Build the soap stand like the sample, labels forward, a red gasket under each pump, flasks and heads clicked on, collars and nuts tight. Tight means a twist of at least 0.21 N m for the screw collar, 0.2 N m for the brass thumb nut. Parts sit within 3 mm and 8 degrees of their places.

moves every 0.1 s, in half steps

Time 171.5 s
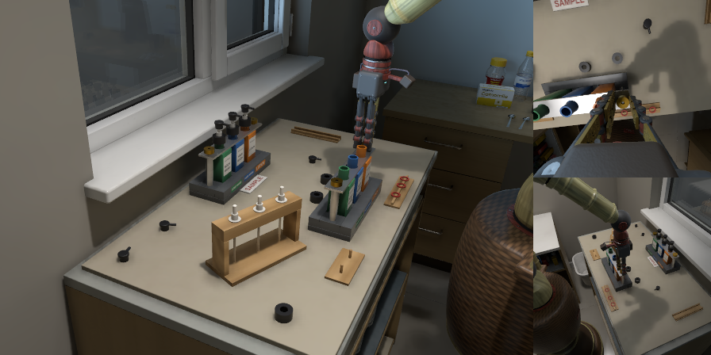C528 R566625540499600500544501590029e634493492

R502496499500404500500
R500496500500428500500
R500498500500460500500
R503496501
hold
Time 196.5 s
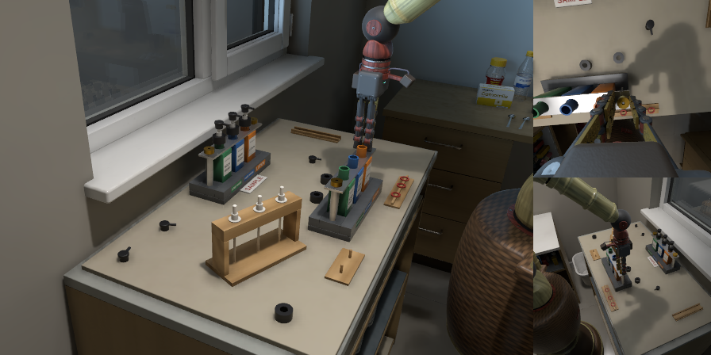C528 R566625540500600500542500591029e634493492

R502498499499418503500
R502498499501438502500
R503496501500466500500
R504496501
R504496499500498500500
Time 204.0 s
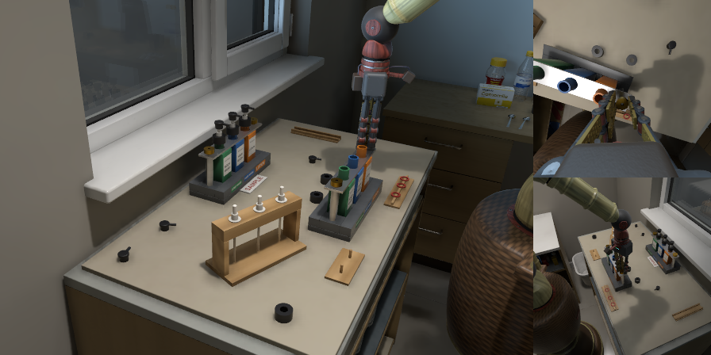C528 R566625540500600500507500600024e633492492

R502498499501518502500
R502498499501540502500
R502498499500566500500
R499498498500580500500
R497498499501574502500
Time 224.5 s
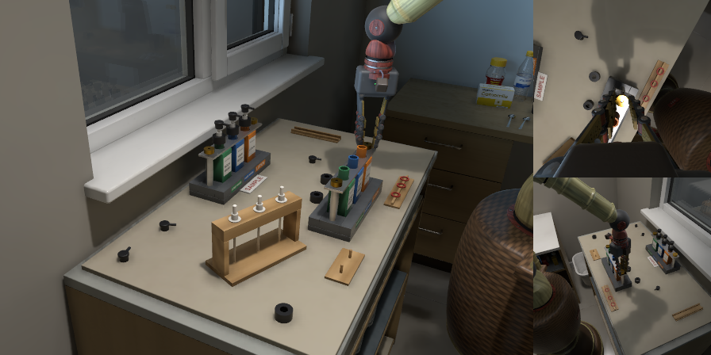C528 R567625540499600501600501498024e635492492

R504498499500500500500
hold
hold
hold
R504498499500524500500
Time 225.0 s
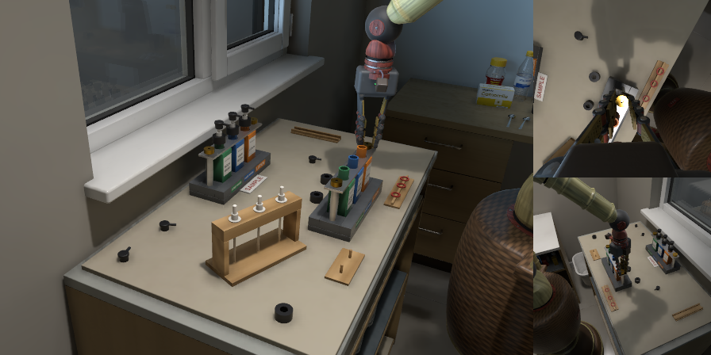C528 R567625540499600501600501496023e635492491

R504498499500552500500
R504498499498586501500
R502498499498610501500
R502498499500622500500
R504498501500624500500
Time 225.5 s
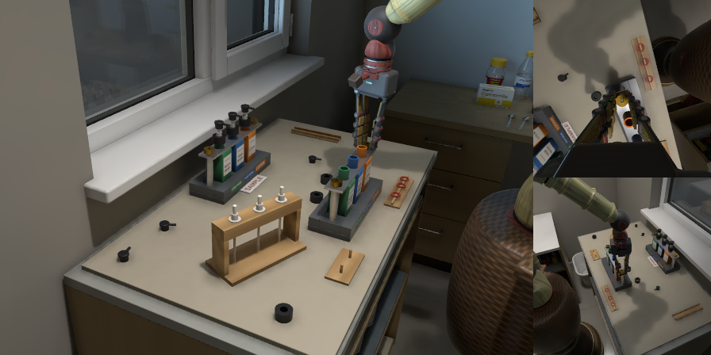C528 R567625540500600500564500423023e635492492

R504498499501628502500
R502498499500622500500
R504496499500602500500
R506496498500576500500
R502496499501544502500
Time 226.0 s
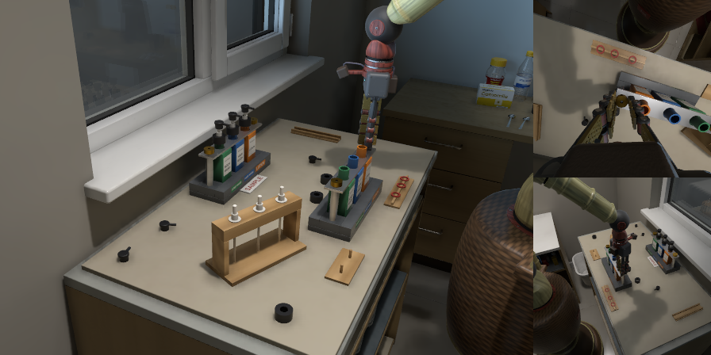C528 R567625540499600500484500401023e635492491

R502496499
hold
hold
hold
R504496499500502500510
R504496499500502500506
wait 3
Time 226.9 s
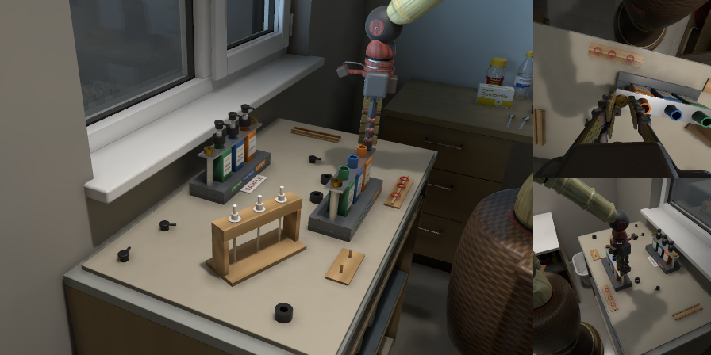C528 R567625540499600500480500402028e635492491

hold
R501498502500496500500
R503498501500478500500
R502498499500452500500
R504496499500422500500
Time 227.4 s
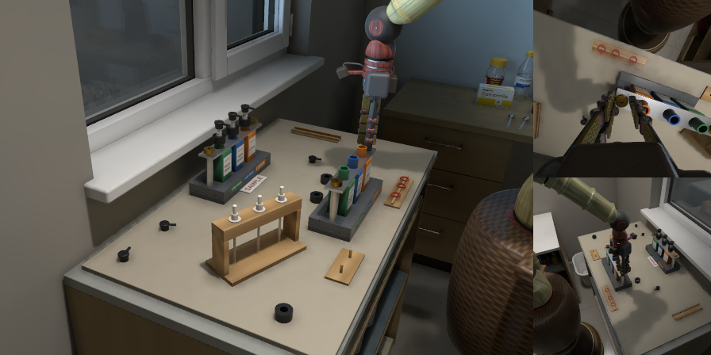C528 R567625540499600500496500400029e635492492

R504496499500400500500
R504496501500388500500
R504498501500388500485
R503498501500408500500
R502498499500432500500
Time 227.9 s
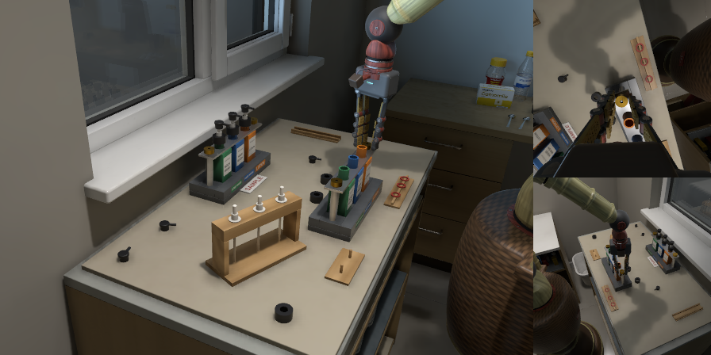C528 R567625540499600500571501430029e635492492

R502496499500462500500
hold
hold
hold
hold
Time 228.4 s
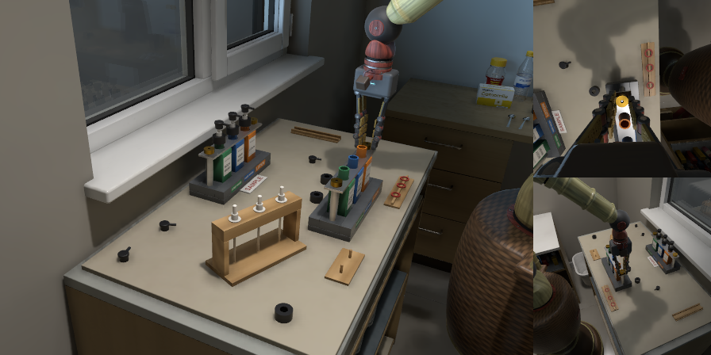C528 R567625540499600501585501448023e635492492

hold
R504496499500520500500
R504496499500542500500
R504496499500570500500
R504496501500592500500
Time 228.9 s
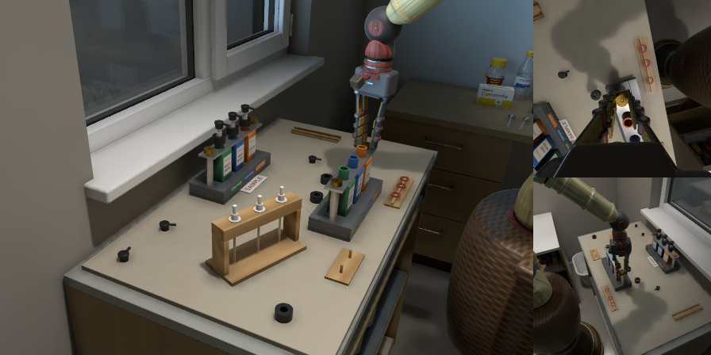C528 R567625540499600501570501429024e635492491

R504496499500602500500
R502496499501598502500
R502496499501582502500
R504496499500560500500
R506496498500536500500
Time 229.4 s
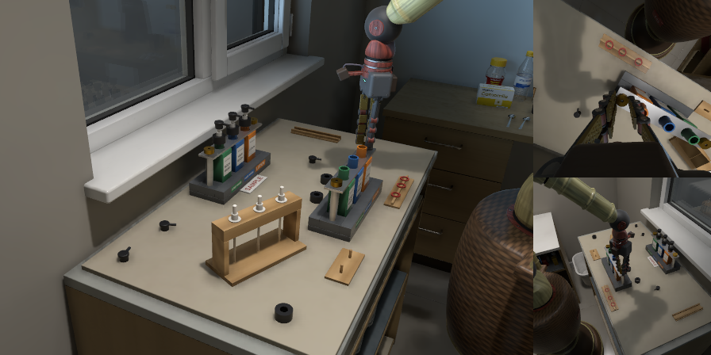C528 R567625540499600501509501400024e635492491

hold
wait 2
R502496499500502500510
R502496499500502500506
hold
hold
